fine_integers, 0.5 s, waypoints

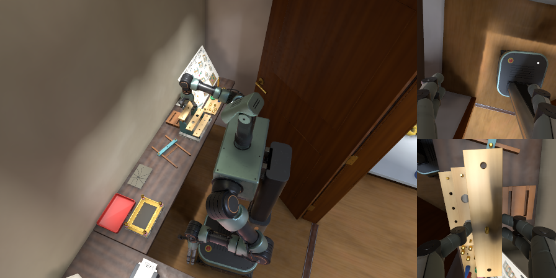R 461 -513 186, 0 0 -100, 99 -16 0, 40, tips 0 -28 145, 12 29 146, -12 29 146. L 187 281 7, 0 9 -100, 3 -100 -9, 126, tips 0 75 145, 12 -74 147, -12 -74 147. Base. Camera 32 626 1513, 14 -57 -81, -97 -26 1
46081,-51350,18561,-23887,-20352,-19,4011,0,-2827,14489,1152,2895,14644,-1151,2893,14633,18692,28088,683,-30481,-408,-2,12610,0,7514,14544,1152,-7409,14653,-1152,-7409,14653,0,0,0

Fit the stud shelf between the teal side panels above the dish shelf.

46060,-51358,17413,-23937,-20383,-17,2531,0,-656,13801,1151,1114,14156,-1152,1112,14145,18648,28102,686,-30496,-409,6,12610,0,7516,14543,1152,-7410,14652,-1151,-7410,14652,6,9,2
